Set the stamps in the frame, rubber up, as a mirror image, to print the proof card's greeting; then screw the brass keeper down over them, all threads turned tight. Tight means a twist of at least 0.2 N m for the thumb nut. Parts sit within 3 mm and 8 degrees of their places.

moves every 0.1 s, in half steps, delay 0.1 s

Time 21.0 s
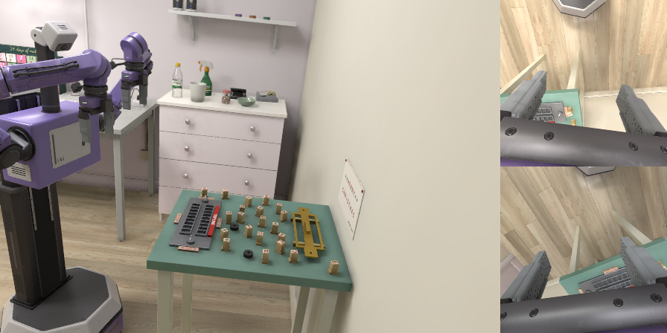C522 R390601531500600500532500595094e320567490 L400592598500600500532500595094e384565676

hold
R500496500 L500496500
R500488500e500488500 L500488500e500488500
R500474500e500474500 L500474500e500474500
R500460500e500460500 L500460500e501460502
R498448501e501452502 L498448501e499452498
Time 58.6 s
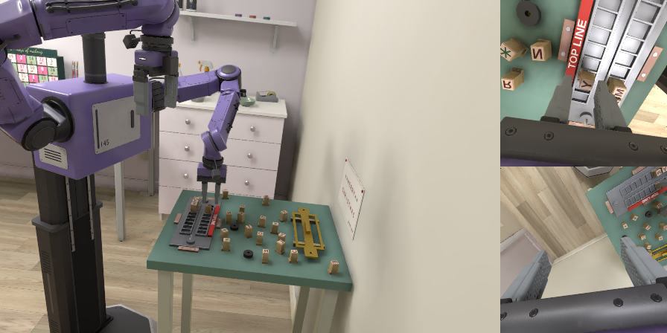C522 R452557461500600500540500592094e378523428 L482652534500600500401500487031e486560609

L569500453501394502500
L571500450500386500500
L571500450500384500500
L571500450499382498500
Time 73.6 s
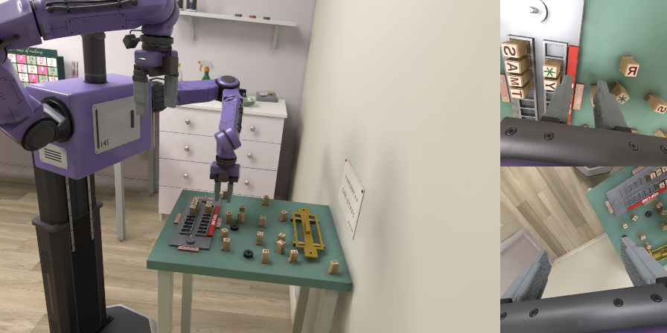C522 R452557461500600500540500592094e378523428 L497652538500600500599500488031e486571616

L642500455500516500500
L637500457499514498500
L612506466499512498500
L581512476499508498500
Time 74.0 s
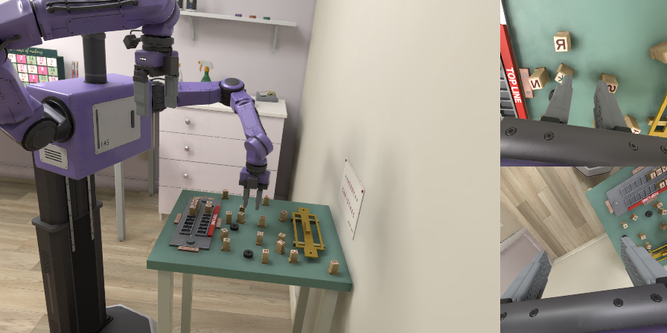C522 R452557461500600500540500592094e378523428 L521652530499600500598501480031e490571604

L544512486
hold
hold
hold
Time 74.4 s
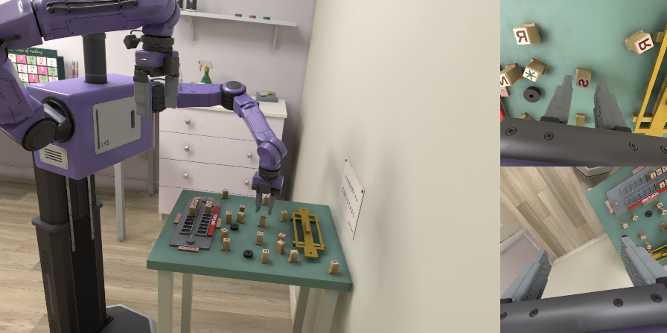C522 R452557461500600500540500592094e378523428 L527654528500600500598500478031e491572600

hold
L500522500
L502542499
L500552500
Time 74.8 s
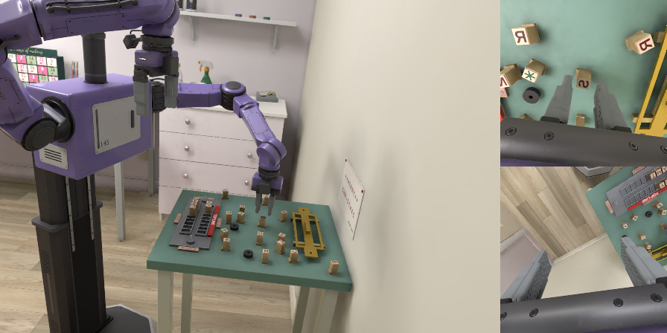C522 R452557461500600500540500592094e378523428 L527657528500600500598500478031e491574599

L501546502
L500530500500502500500
hold
hold
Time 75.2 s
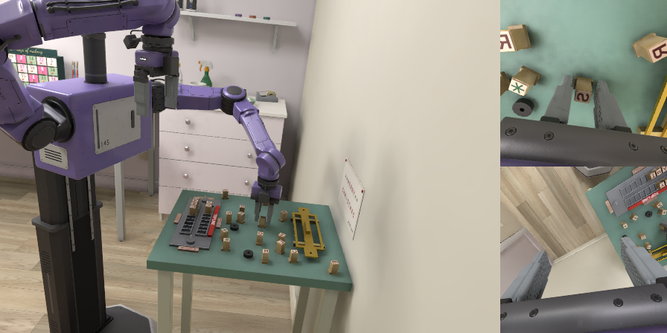C522 R452557461500600500540500592094e378523428 L527663528500600500597500477031e492577598

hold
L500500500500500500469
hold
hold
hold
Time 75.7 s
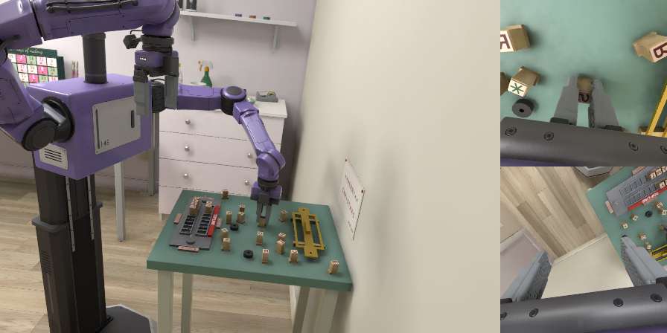C522 R452557461500600500540500592094e378523428 L527663528500600500597500477018e492577598

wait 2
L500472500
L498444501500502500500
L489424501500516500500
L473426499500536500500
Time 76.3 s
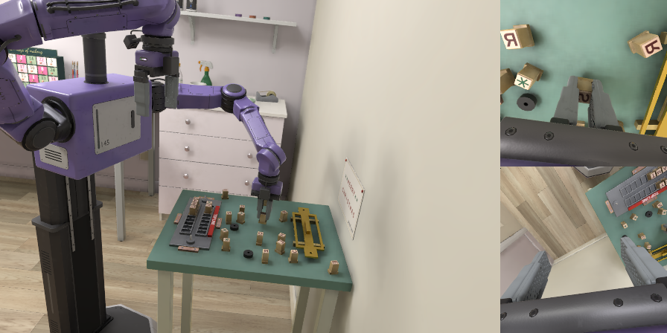C522 R452557461500600500540500592094e378523428 L526656528500600500597500475018e491573600

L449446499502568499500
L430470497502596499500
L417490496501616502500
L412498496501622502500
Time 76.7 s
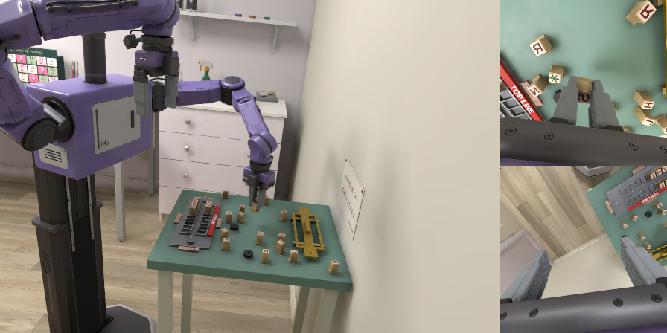C522 R452557461500600500540500592094e378523428 L516649528501600500572500431019e490568603

L410500495501624502500
L410500495500626500500
L410500495500626500500
L411500497501626502500
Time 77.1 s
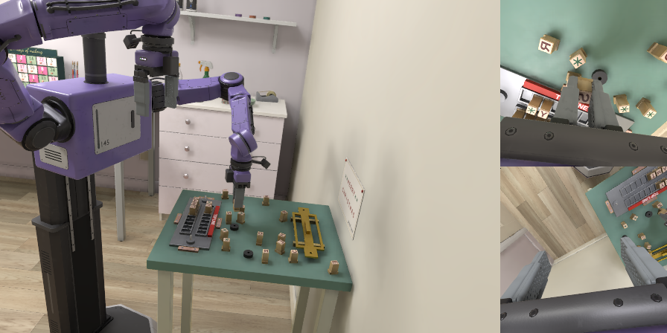C522 R452557461500600500540500592094e378523428 L500649527501600500504500400018e489564605

L410500495501626502500e498488496
L411500497501626502500
L411500497501626502500
L412500496501626502500
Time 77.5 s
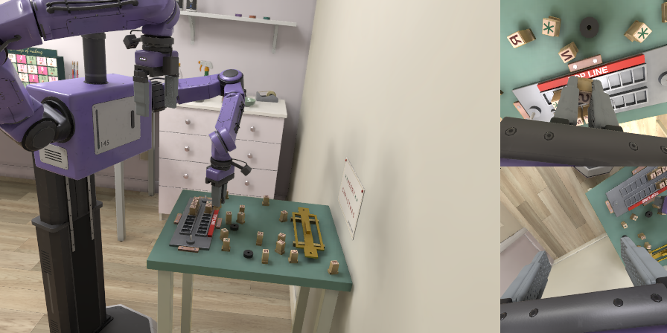C522 R452557461500600500540500592094e378523428 L484649526500600501433501426018e489562603

L412500494501624502500
L414500495501618502500
L430502497501598502500
L451506498499570503500
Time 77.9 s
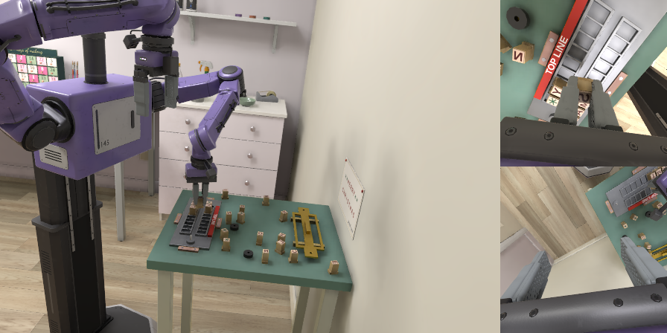C522 R452557461500600500540500592094e378523428 L470649525500600501401501487018e489558598

L473506499498540501500
L489504501
L496502502500504500500
hold
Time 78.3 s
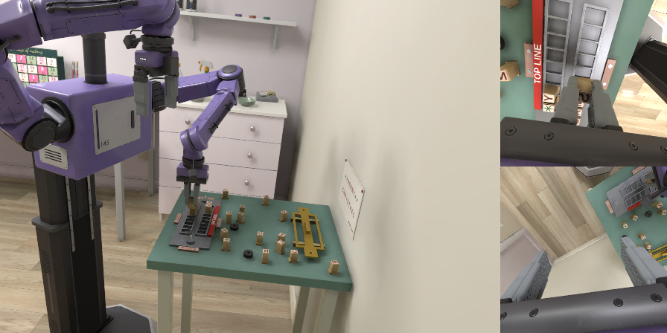C522 R452557461500600500540500592094e378523428 L466650525500600500400500505018e489558597

L500500500
L502502499
L500520500
L500538500
L498548501
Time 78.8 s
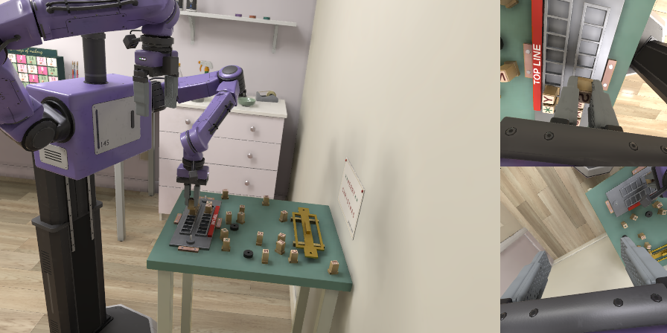C522 R452557461500600500540500592094e378523428 L466653525500600501400500505018e489559596

L500546500
L500538500
L500530500
hold
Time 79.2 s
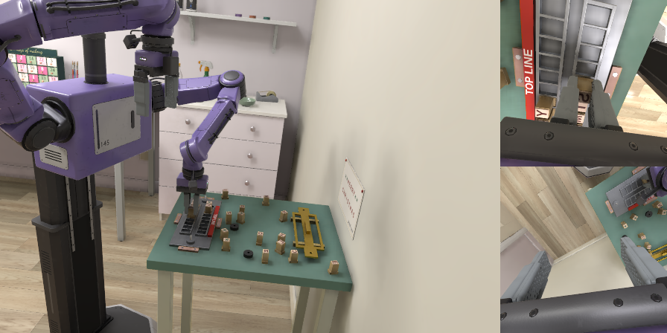C522 R452557461500600500540500592094e378523428 L466660525500600501400500505018e490563594

L500510500
L500502500
hold
hold
L500500500500500500513
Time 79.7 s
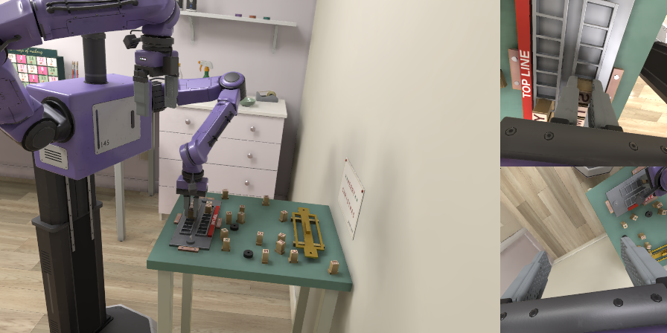C522 R452557461500600500540500592094e378523428 L466661525500600500400500505018e491564593

hold
hold
hold
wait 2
L500470500
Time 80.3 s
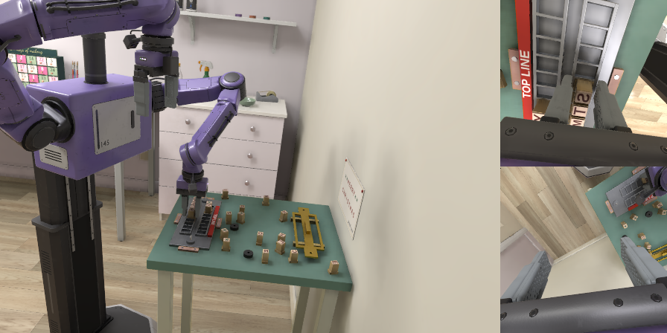C522 R452557461500600500540500592094e378523428 L466661525500600500400500505031e491564593

L503442501500498500500
L514442507500486500500
L530464513500468500500
L556486525500438500500
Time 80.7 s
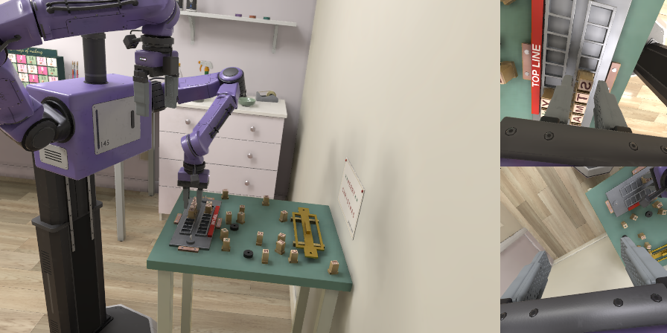C522 R452557461500600500540500592094e378523428 L468653526500600500400500497031e489560598

L582494535500412500500
L599500543500394500500
L604500545500388500500
L604500545500386500500
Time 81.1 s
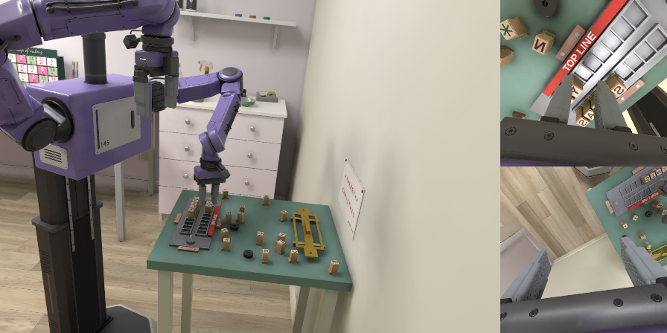C522 R452557461500600500540500592094e378523428 L484652533500600500418500442031e487562609

L604500545502386499500
L604500545502386499500
L599502543502392499500
L580506536501412497500
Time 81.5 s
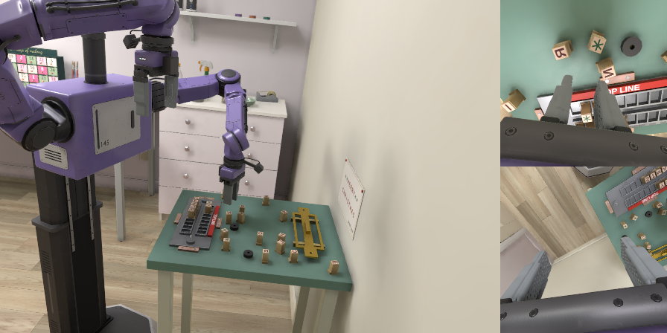C522 R452557461500600500540500592094e378523428 L502652541499600500474500403031e485565616

L558512526499436498500
L533510514499464498500
hold
hold
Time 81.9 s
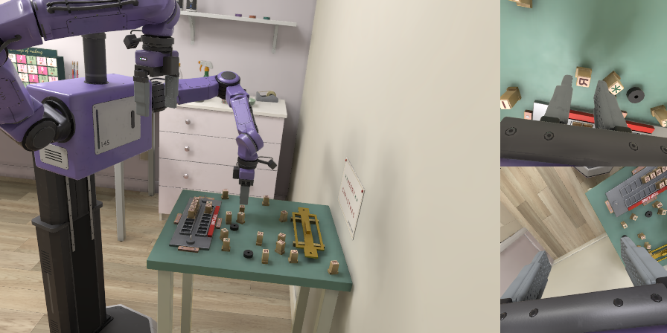C522 R452557461500600500540500592094e378523428 L510654544500600500503500400031e485567618

hold
hold
L500522500
L500544500500500500500
L500554500
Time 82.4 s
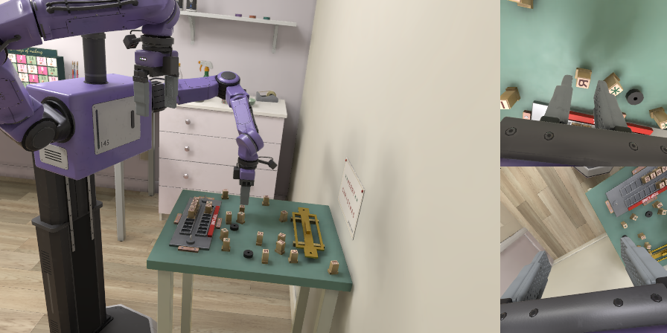C522 R452557461500600500540500592094e378523428 L510656544500600500503500400031e485568617

L499546498
L500528500
L498514501
hold
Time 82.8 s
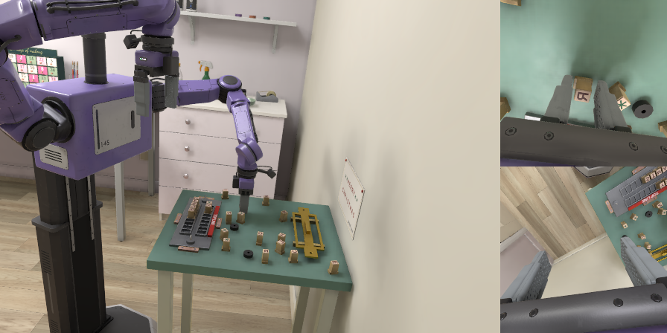C522 R452557461500600500540500592094e378523428 L510663544500600500503500400031e486571616

hold
hold
L500500500500500500469
hold
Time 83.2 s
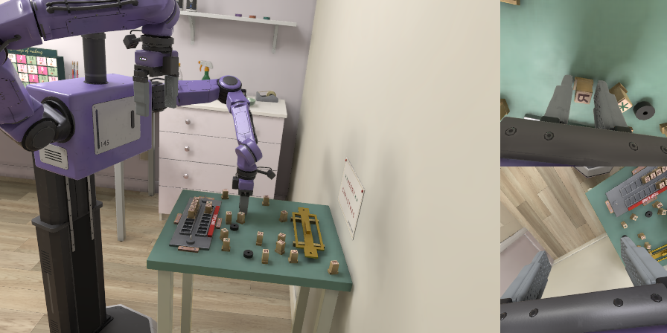C522 R452557461500600500540500592094e378523428 L510663544500600500503500400019e486571616

hold
hold
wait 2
L500470500
L499442498500502500500
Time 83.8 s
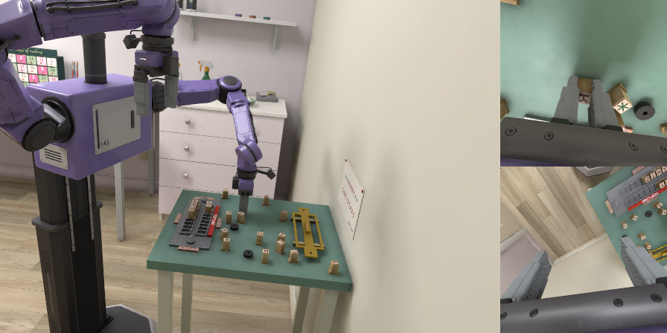C522 R452557461500600500540500592094e378523428 L510662544500600500503500400018e486570616

L491424495500514500500
L478428490501532502500
L459448482503562501500
L442472474502588499500e500484491
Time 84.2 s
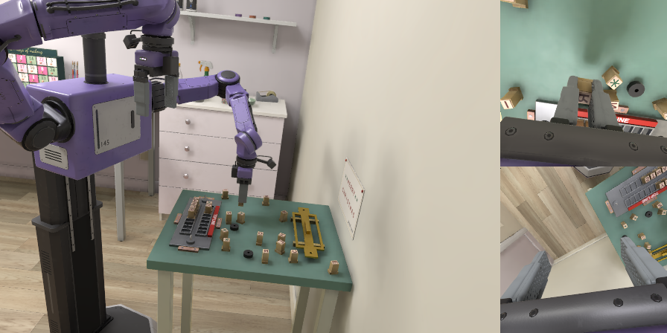C522 R452557461500600500540500592094e378523428 L506650543500600500486500401018e484565618

L430490468500606500500
L426498468500612500500
L426500468500614500500
L426500468501614502500
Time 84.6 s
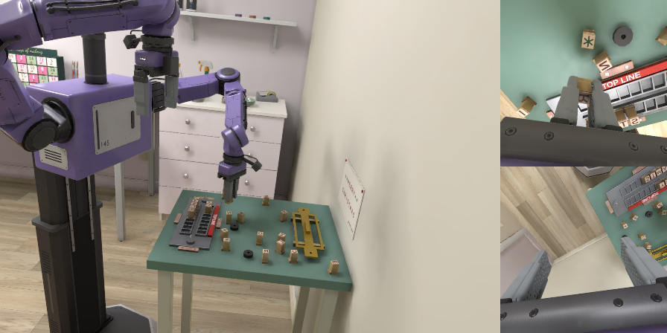C522 R452557461500600500540500592094e378523428 L494649537501600500428501431018e485562614

L427500465499614503500
L430500468499610503500
L442504474498590501500
L457508482500564500500
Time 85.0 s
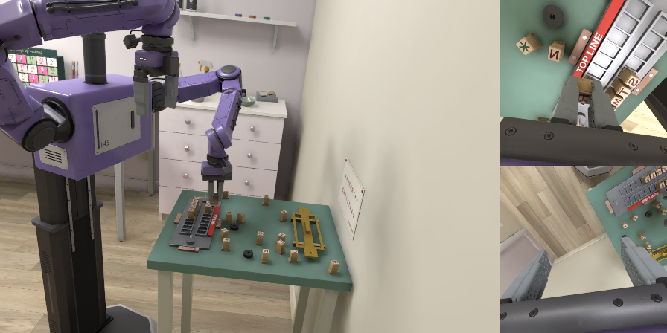C522 R452557461500600500540500592094e378523428 L482649531500600500401500489018e487559608

L476508491500536500500
hold
hold
hold
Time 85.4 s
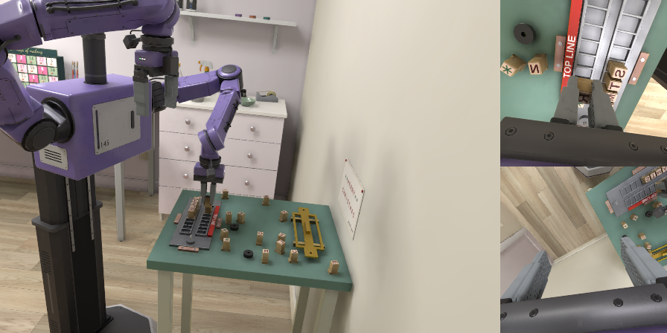C522 R452557461500600500540500592094e378523428 L479650530500600500400500505018e487559605

L500518500
L500538500500502500500
L500550500
L502546499
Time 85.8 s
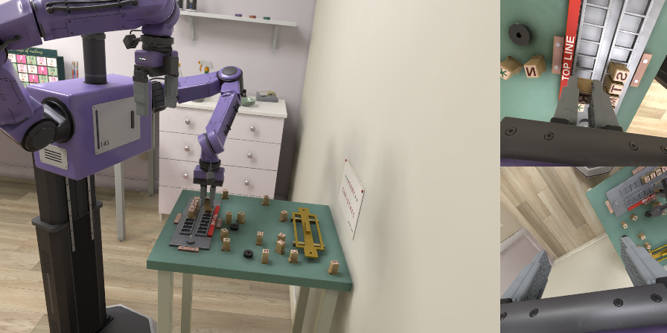C522 R452557461500600500540500592094e378523428 L479655530500600500400500506018e488561604

L500538500
L500530500
L498518501
hold
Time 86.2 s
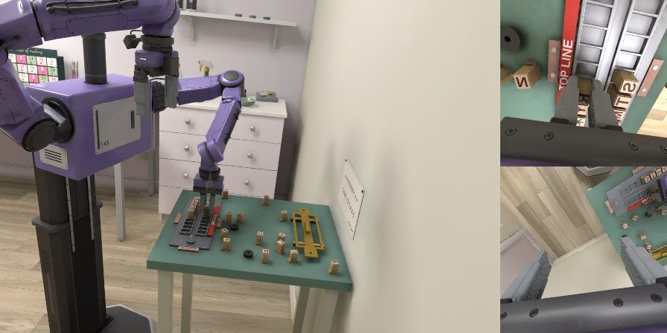C522 R452557461500600500540500592094e378523428 L479661530500600500400500506018e489564602

hold
hold
L500500500500500500513
hold
hold
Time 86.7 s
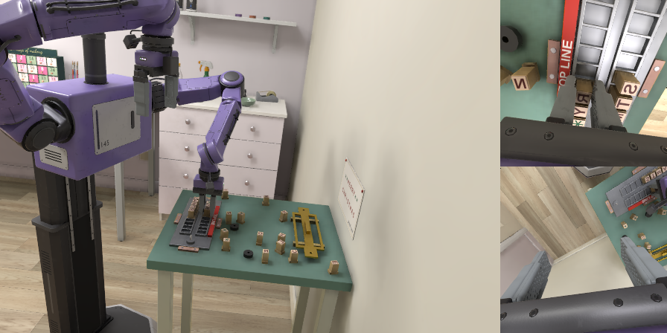C522 R452557461500600500540500592094e378523428 L479661530500600500400500506031e489564602

hold
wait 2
L500468500
L502442499
L516440501500508500500
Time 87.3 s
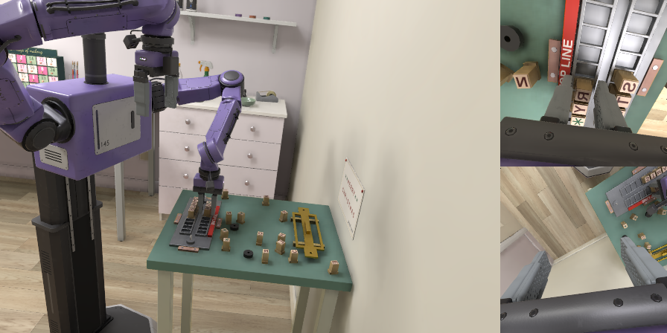C522 R452557461500600500540500592094e378523428 L479657530500600500400500506031e489562603

L535464504500518500500
L569484506501534502500
L597496506500548500500
L616500508500556500500
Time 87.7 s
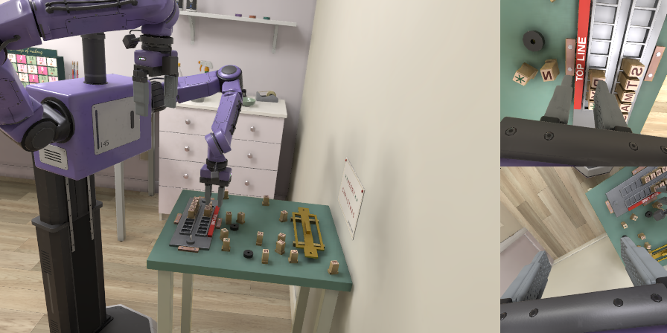C522 R452557461500600500540500592094e378523428 L489652531500600500403500523031e487559606

L616502508500558500500
L596506507500548500500
L569512506500536500500
L537510505
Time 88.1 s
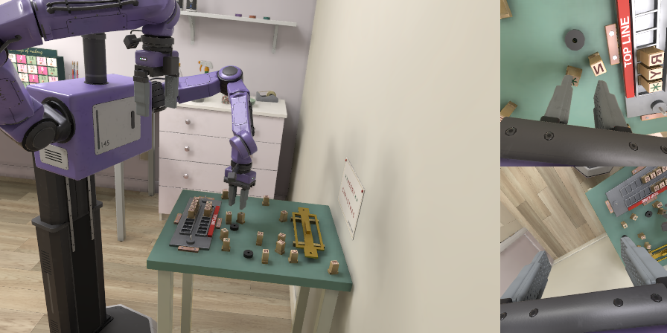C522 R452557461500600500540500592094e378523428 L506653532499600500414499551031e488560605

L516506501501510497500
hold
L500500500
hold
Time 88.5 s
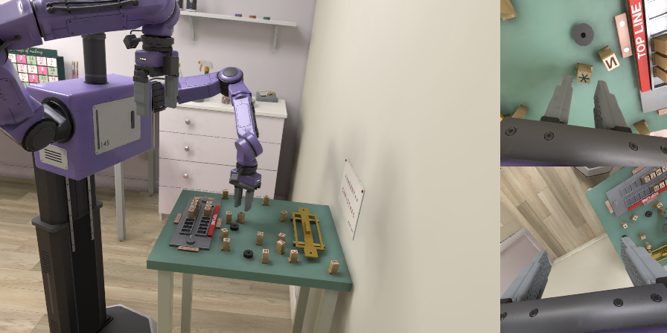C522 R452557461500600500540500592094e378523428 L509654532500600500416500555031e488561604

L500504500
L500522500
L500542500
L501550502
L500544500
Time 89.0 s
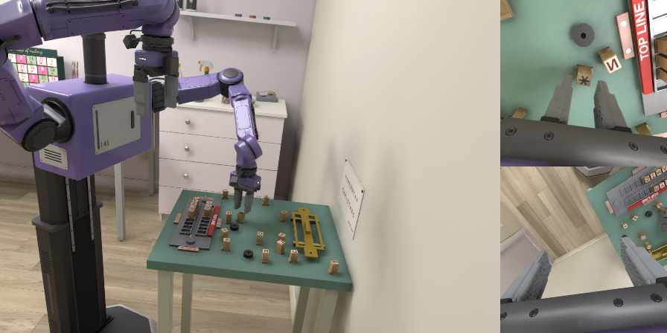C522 R452557461500600500540500592094e378523428 L509658532500600500416500555031e489563603

L500528500
L500514500
hold
hold
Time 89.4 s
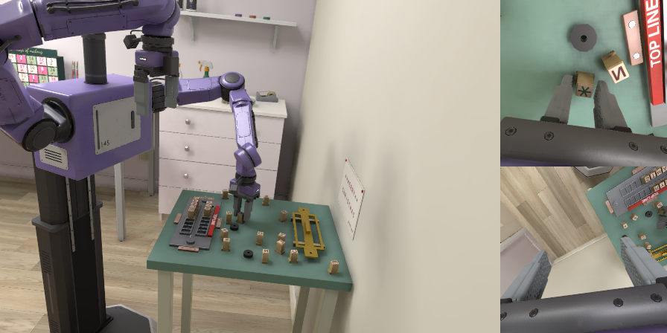C522 R452557461500600500540500592094e378523428 L509663532500600500416500555031e490565602

hold
L500500500500498500469
hold
hold
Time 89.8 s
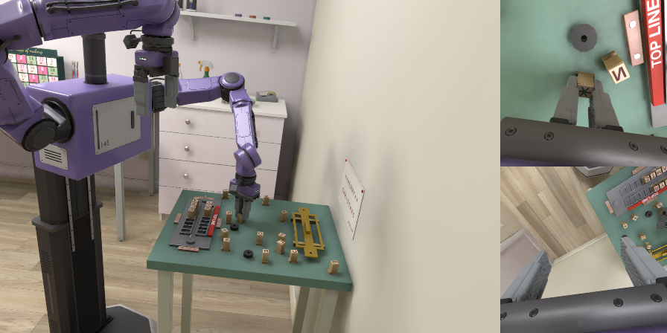C522 R452557461500600500540500592094e378523428 L509663532500600500416500554018e490565602

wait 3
L500470500
L496442502
L484422508500492500500
L463426519501482502500
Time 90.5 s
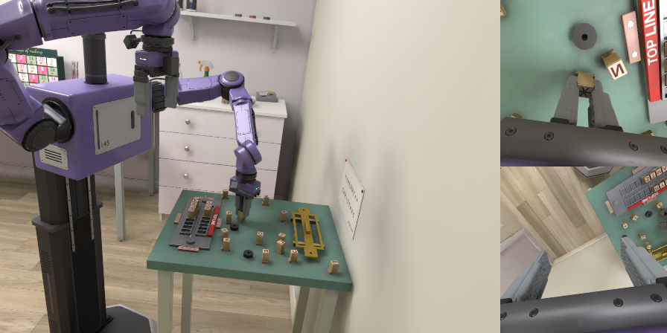C522 R452557461500600500540500592094e378523428 L509657532501600500416500554018e488561604

L433448537501466502500
L406472554501452502500
L389492564500444500500
L387500565500442500500e468512579
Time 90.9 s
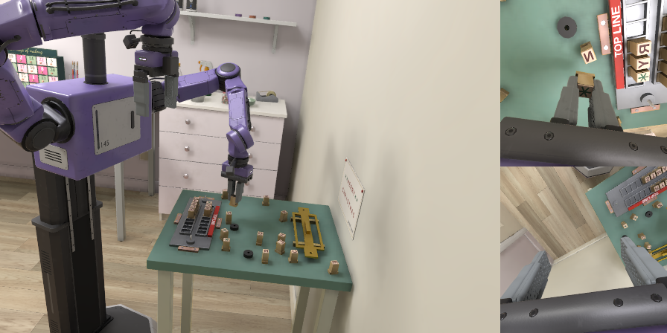C522 R452557461500600500540500592094e378523428 L496649539500600500406500534018e483558616

L405504552501452502500e474518563
L432508538501464502500
L462508522
hold
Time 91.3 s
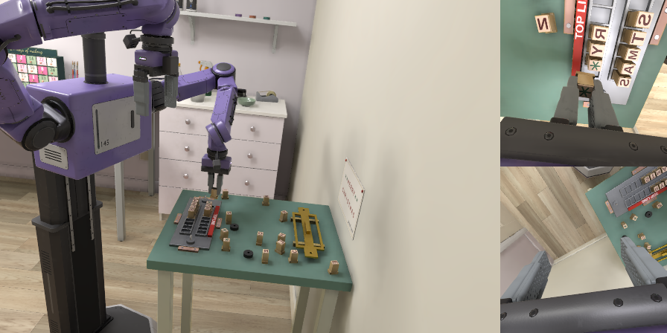C522 R452557461500600500540500592094e378523428 L481649548500600500400500508018e479561625

hold
hold
hold
L498520501
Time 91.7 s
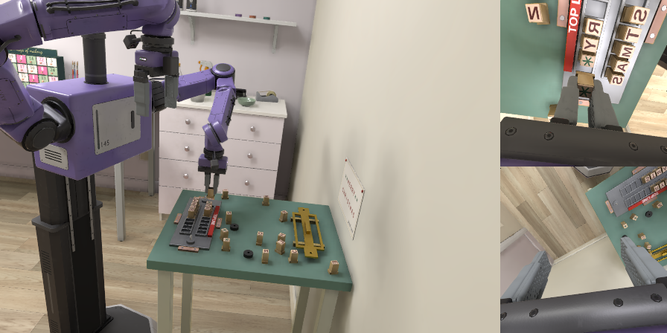C522 R452557461500600500540500592094e378523428 L480650549500600500400500506018e479561625

L500538500
L500550500
L502546499500498500500
L500538500
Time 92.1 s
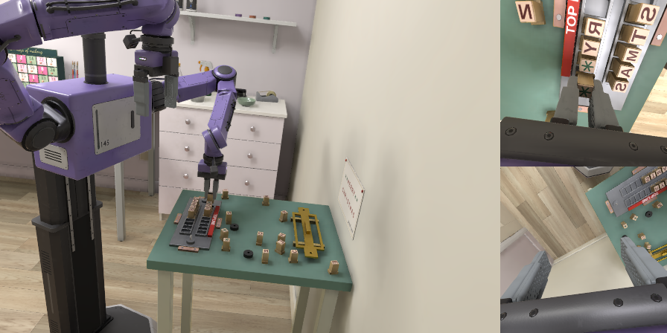C522 R452557461500600500540500592094e378523428 L480657549500600501400500506018e481563623

L498530501
L498518501
hold
hold
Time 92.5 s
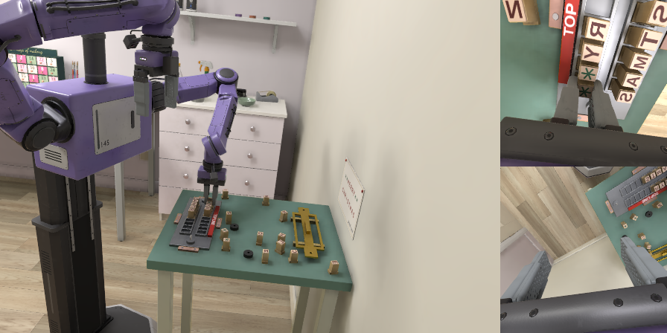C522 R452557461500600500540500592094e378523428 L480661549500600500400500505018e482565621

hold
L500500500500500500513
hold
hold
hold
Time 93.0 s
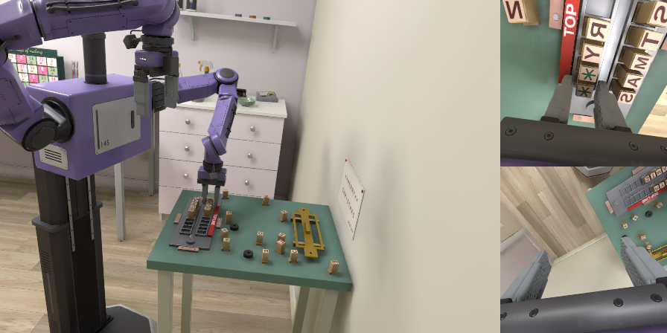C522 R452557461500600500540500592094e378523428 L480661549500600500400500505031e482565621

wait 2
L500468500
L502442504
L511440519499494498500
L521464545500486500500
